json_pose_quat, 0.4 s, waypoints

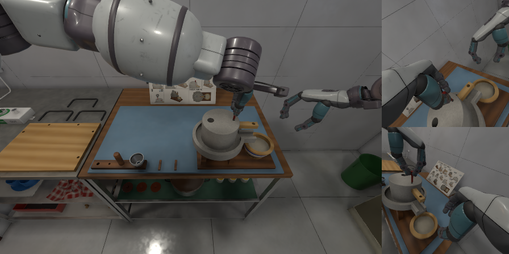R 633 -382 224, -1 29 -96, 87 48 14, 44, tips 21 26 153, 29 91 155, 6 90 154. L 629 -162 286, 12 -4 -99, -92 37 -13, 2, tips 22 -43 153, 31 -65 154, 5 -66 153. Base. Head 0 46. Camera 201 1 633, 70 0 -72, 0 -100 0
{"right": {"position": [0.633, -0.382, 0.224], "rotation": [0.075, -0.495, -0.857, -0.124], "gripper": 0.044, "thumb": [0.021, 0.026, 0.153], "index": [0.029, 0.091, 0.155], "middle": [0.006, 0.090, 0.154]}, "left": {"position": [0.629, -0.162, 0.286], "rotation": [0.037, -0.557, 0.828, -0.051], "gripper": 0.002, "thumb": [0.022, -0.043, 0.153], "index": [0.031, -0.065, 0.154], "middle": [0.005, -0.066, 0.153]}, "base": [0.000, 0.000, 0.000], "head": [0.000, 0.801]}

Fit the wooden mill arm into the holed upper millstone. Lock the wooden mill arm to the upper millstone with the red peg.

{"right": {"thumb": [0.021, 0.025, 0.153]}, "left": {"position": [0.630, -0.163, 0.267], "rotation": [0.038, -0.557, 0.828, -0.051], "gripper": 0.000, "thumb": [0.025, -0.061, 0.147], "index": [0.029, -0.053, 0.149], "middle": [0.006, -0.059, 0.150]}}
